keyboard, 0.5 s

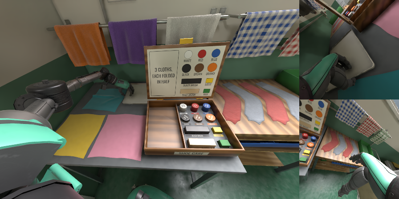R 490 152 60, 0 100 0, 43 0 90, 96, tips 15 -12 123, 21 106 124, 4 106 125, -13 107 122, -28 104 102. L -195 474 584, 5 99 14, -100 5 -1, 33, tips 16 -21 124, 21 -67 124, 4 -72 124, -13 -70 122, -28 -72 109. Base. Head 26 35. Camera 492, -4 67 74, 100 6 0

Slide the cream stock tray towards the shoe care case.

L> d16 s1 q1 x2 thumb -1 4 1 middle 0 1 1 ring 0 4 0 little 0 5 0
